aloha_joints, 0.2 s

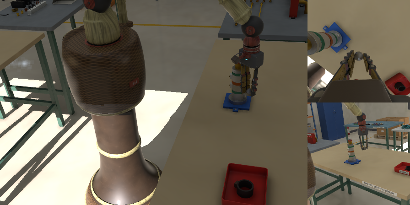R joints -17 42 27 69 0 41 -57, 690 202 154, 1 0 -100, 96 -27 1, 30. Torso joints 426. Base. Camera 1309 -980 978, -59 59 -55, 74 66 -9
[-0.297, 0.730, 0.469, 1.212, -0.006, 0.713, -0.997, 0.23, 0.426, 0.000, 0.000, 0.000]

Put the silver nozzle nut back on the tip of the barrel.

[-0.329, 0.644, 0.466, 1.269, -0.008, 0.754, -1.461, 0.15, 0.426, 0.000, 0.000, 0.000]
